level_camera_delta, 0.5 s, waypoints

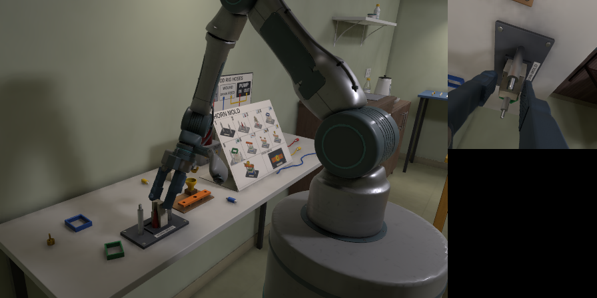R -139 463 842, -29 87 -39, 79 -1 -62, 41. Base. Camera 542, 2 33 94, 100 -5 0

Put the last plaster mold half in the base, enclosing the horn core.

R496438577509492491500 B500500500
